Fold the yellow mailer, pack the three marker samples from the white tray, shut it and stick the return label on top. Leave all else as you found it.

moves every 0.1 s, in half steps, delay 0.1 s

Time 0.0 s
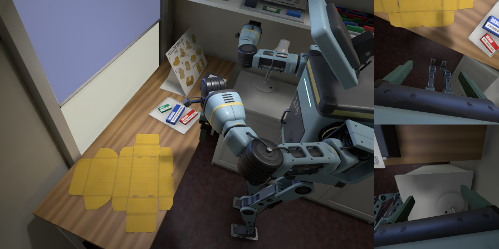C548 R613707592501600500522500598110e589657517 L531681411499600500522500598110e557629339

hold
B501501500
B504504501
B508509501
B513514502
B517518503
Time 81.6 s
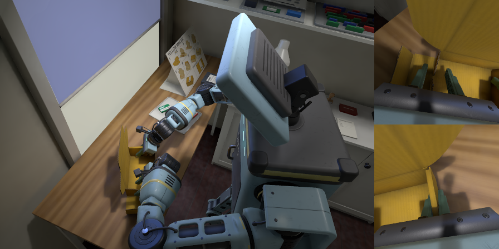C548 R458743420442581496492500600009e540691478 L464727365443582497493499600049e487661294

R502522500500500500497 L516486407514498478500e527484377
L518506391517500475500e544492360
L518512391517500475500e560490363
L517530403515498476500e564500384
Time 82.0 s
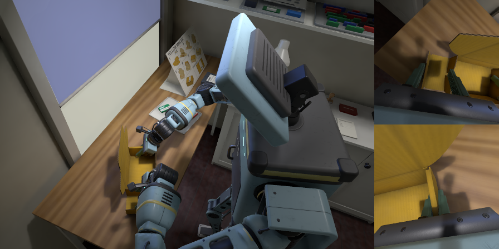C548 R458743420442581496492500600009e540691478 L468720348454589504492491599056e492656270

L513548423514498480500e558510414
L507572463507500487500e529526465
L500584500e500538512
L496574518496500499500
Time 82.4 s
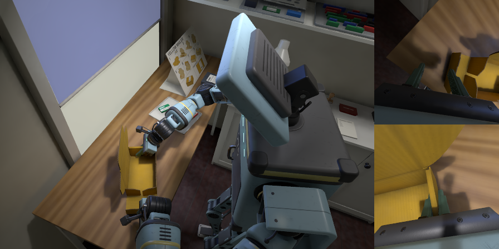C548 R458743420442581496492499600009e540691478 L471731332467594513489483598056e503658252

L496556518494500499500
L498530510
L500510502498500500500
hold
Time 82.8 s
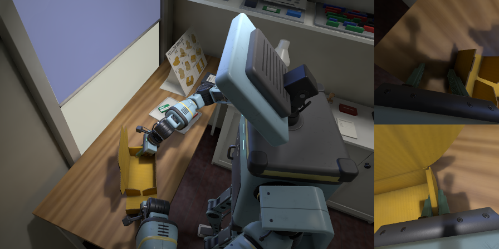C548 R458743420442581496492500600009e540691478 L471743335468594510489485598056e501665258

L498500502
L497500504
L494500509
L491500516
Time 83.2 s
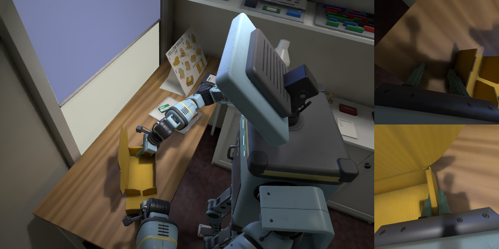C548 R458743420442581496492500600009e540691478 L471743335468594510489486598056e501665258

L493500517
L495496513
L496488511500500502500
L495478513499500504500
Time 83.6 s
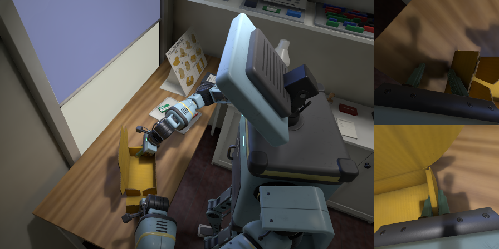C548 R458743420442581496492500600009e540691478 L470742337468594510489486598056e499665260

L493466517496500509500
L489460522491498513500e480484527
L488458530489498516500e473482542
L489460533486500518500
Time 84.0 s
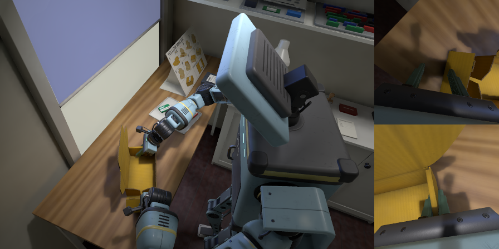C548 R458743420442581496492499600009e540691478 L469736340462592506489489599056e497663264

L492476521
L496492509497498504500
L498500502
L498502500500500500500
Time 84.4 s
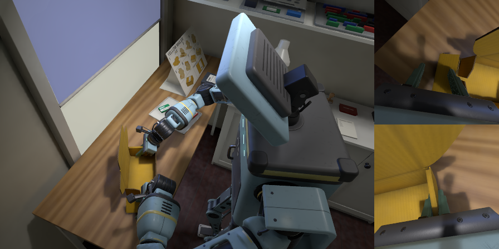C548 R458743420442581496492500600009e540691478 L468730345455589500489494599056e493661270

L498498500501502496500
L502478502505502483500
L503462505509502473500
L503484507508502479500
